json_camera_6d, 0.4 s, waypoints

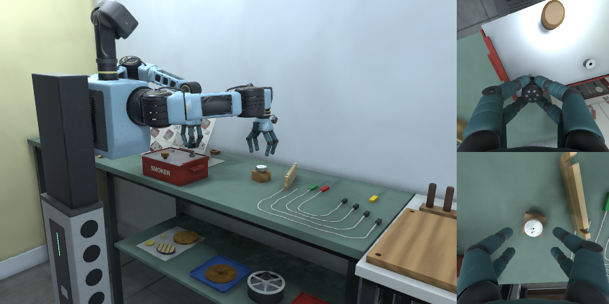R 135 -8 1464, 0 96 27, 73 19 -65, 60, tips 19 -38 131, 19 38 131, -19 38 131, -19 -38 131. L -153 -33 1501, -1 96 26, -55 -23 80, 6, tips 19 10 130, 19 -12 131, -19 -15 130, -19 12 130. Base. Camera 502, 1 -97 -26
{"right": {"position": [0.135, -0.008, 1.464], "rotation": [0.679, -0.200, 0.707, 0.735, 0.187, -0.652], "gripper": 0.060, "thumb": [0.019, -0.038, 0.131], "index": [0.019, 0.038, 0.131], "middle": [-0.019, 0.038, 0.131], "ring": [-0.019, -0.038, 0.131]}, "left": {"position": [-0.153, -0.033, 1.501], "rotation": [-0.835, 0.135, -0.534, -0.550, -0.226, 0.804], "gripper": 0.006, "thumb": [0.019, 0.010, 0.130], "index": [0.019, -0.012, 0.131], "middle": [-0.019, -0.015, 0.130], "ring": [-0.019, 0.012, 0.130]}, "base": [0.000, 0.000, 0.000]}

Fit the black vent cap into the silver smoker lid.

{"right": {"position": [0.137, 0.025, 1.474], "rotation": [0.679, -0.193, 0.709, 0.735, 0.182, -0.654], "gripper": 0.061, "thumb": [0.019, -0.038, 0.131], "index": [0.019, 0.038, 0.131], "middle": [-0.019, 0.038, 0.131], "ring": [-0.019, -0.038, 0.132]}, "left": {"position": [-0.150, -0.015, 1.505], "rotation": [-0.805, 0.152, -0.574, -0.593, -0.214, 0.776], "gripper": 0.000, "thumb": [0.019, 0.006, 0.129], "index": [0.020, -0.003, 0.127], "middle": [-0.019, -0.006, 0.127], "ring": [-0.019, 0.001, 0.126]}, "base": [0.000, 0.000, 0.000]}
